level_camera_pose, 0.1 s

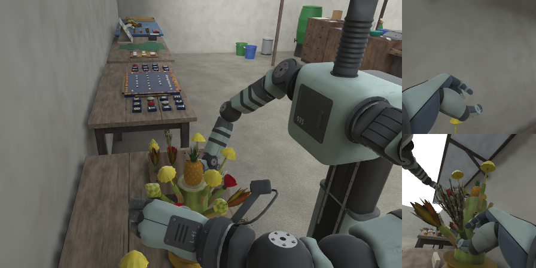R 38 631 744, 41 28 -87, -42 -79 -45, 16, tips 13 19 104, 13 60 105, 5 36 60, -8 34 54. L -70 300 318, -48 50 72, 84 50 21, 16, tips 13 -19 104, 13 -59 105, 6 -36 62, -9 -33 55. Base. Camera 1513, 1 47 88, 100 -3 0
R509658436541528413458421455016t500500500i500500500m500500500r500500500 L482575329452550572584550521016t500500500i500500500m500500500r500500500 B500500500

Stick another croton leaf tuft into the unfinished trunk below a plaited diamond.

R507656441539528412457421456017m500500502r500500501 Li500499500r500500499
